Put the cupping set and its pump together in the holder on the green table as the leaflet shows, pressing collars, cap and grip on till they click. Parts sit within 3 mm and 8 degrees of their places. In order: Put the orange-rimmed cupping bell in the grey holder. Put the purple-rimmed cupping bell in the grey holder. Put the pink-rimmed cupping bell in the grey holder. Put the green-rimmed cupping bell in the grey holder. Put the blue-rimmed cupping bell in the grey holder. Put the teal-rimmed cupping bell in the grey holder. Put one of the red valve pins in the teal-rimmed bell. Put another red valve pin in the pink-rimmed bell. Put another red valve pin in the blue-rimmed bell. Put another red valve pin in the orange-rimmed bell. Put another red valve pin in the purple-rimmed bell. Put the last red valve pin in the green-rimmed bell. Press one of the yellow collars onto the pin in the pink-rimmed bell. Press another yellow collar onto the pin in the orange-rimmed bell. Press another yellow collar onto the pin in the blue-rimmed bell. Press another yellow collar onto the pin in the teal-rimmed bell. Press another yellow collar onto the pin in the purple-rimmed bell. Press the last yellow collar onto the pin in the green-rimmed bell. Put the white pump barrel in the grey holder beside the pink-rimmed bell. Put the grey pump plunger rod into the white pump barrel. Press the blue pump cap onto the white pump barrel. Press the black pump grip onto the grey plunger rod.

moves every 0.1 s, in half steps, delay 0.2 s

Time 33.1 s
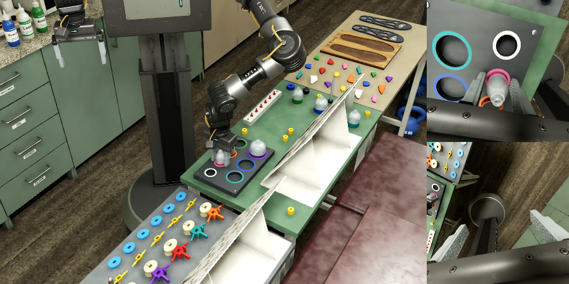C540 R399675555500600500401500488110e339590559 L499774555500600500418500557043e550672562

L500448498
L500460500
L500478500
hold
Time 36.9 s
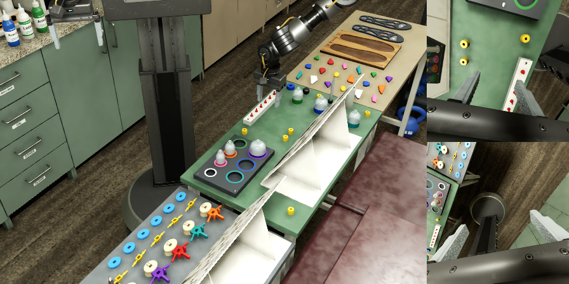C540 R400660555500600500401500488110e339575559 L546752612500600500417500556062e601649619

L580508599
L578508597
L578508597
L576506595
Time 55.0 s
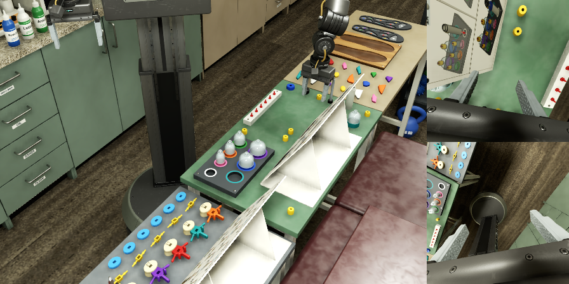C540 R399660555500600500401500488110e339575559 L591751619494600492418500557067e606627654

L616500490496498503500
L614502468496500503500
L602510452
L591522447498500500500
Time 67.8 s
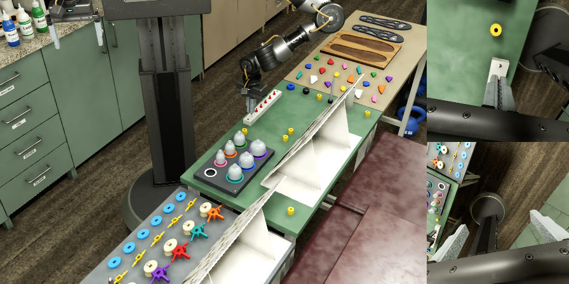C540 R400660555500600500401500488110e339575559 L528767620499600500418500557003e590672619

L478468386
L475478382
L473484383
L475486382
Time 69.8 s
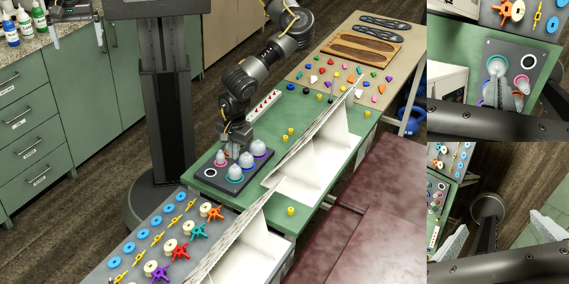C540 R399660555500600500401500488110e339575559 L510752536500600500418500557003e556656565

L500524500
L500534502
L500532500
L500526500
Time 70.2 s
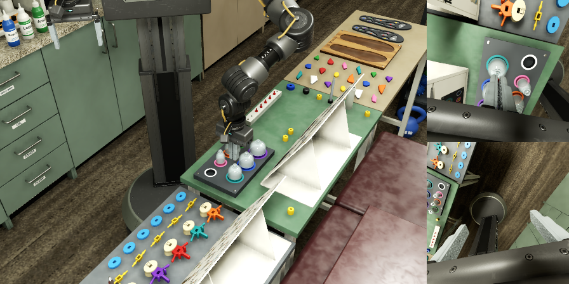C540 R399660555500600500401500488110e339575559 L510754536500600500418500557003e555657565

L500522500
L500516500
hold
hold
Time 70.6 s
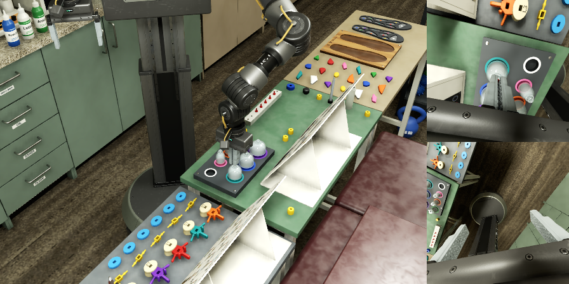C540 R399660555500600500401500488110e339575559 L510759536499600500418500557003e554660565

L500500502
hold
hold
L500500500
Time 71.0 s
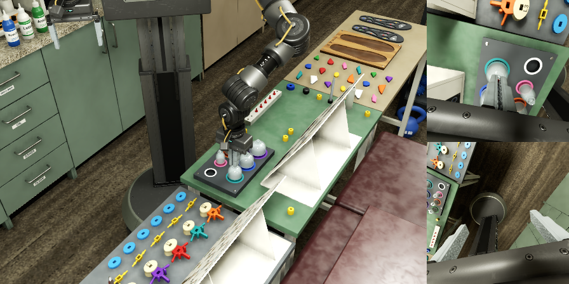C540 R399660555500600500401500488110e339575559 L510760536500600500418500557003e553661566

L500500500500498500515
L500500500500498500511
hold
hold
L501490506
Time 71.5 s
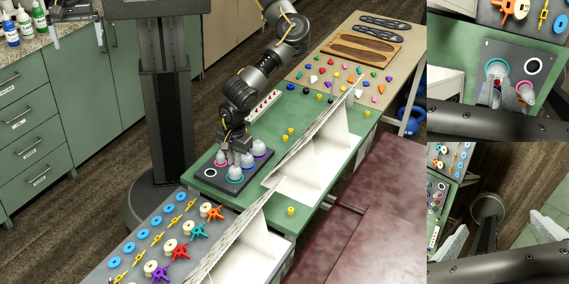C540 R399660555500600500401500488110e339575559 L510760536500600500418500557018e553661566

L504472515
L511466543e536478510
L520478578
L527496607
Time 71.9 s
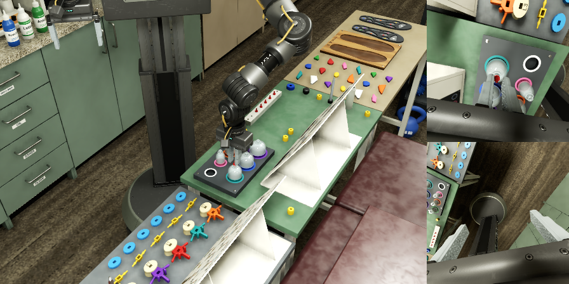C540 R399661555500600500401500488110e339575559 L510757537500600500418500557014e555660566

L533504620500502500503
L533506622
L531506621
L529506619e551510555
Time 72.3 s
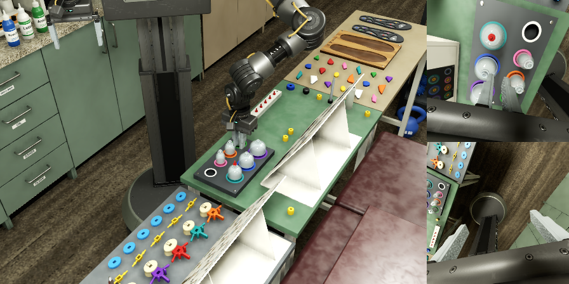C540 R399660555500600500401500488110e339575559 L515756557500600499418500557014e566660573

L529504619e549510555
L531506621e548512561
L532506623e547516567
L532506623e546514572
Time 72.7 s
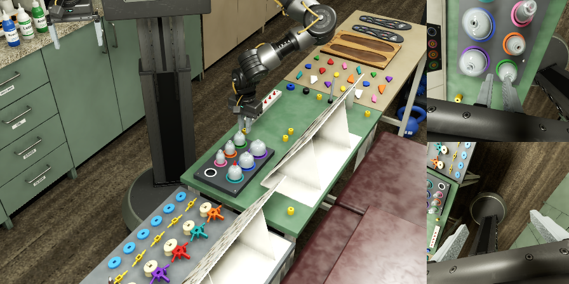C540 R399661555500600500401500488110e339575559 L521757579500600499418500557017e576662583

L531506621
L531506619
L531506621
L529510617
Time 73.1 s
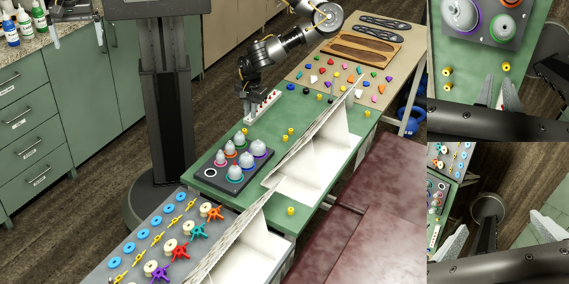C540 R399660555500600500401500488110e339575559 L527758602500600500418500557017e585665597

L526520611
L522534590
L515544556
L508542525
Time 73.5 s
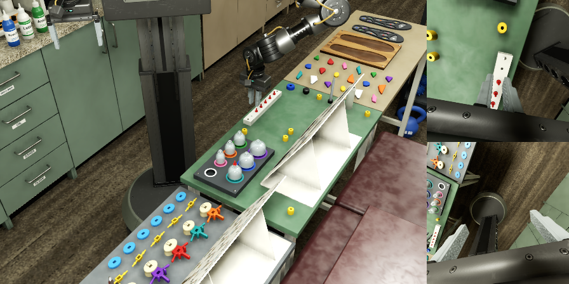C540 R399660555500600500401500488110e339575559 L532761623500600500418500557017e593666617

L501526506
hold
hold
hold
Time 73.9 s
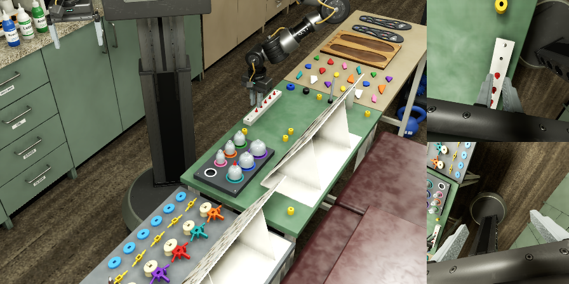C540 R399660555500600500401500488110e339575559 L534767628500600500418500557017e595668628

L500512502500500500496
L500526500
L500534500
L502532498e493512497
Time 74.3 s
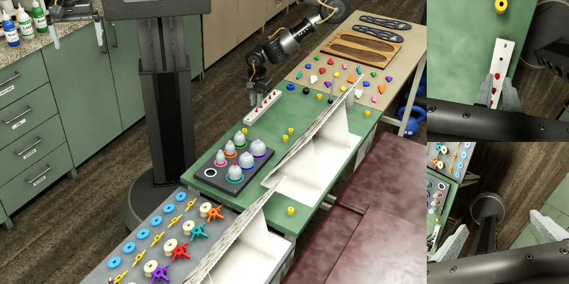C540 R399660555500600500401500488110e339575559 L534769628500600500418500557013e595668629

L500522500e495508497
L500512500e497504496
hold
L500502502
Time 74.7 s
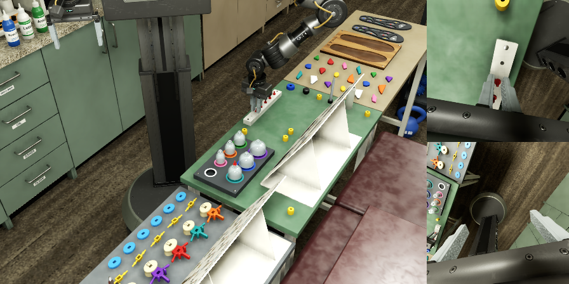C540 R399660555500600500401500488110e339575559 L534774628500600500418500557013e594671628

hold
L500500500500500500486
hold
hold
hold
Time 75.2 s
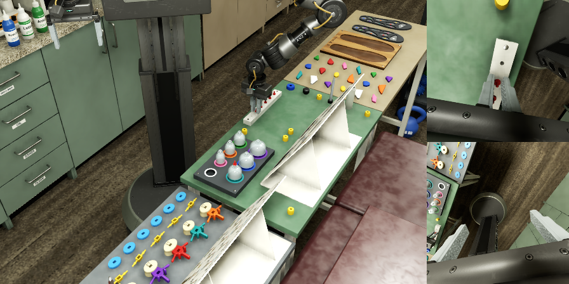C540 R399660555500600500401500488110e339575559 L534774628500600500418500557013e594671628

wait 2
L500488500
L500466498
L491444483
L475434455
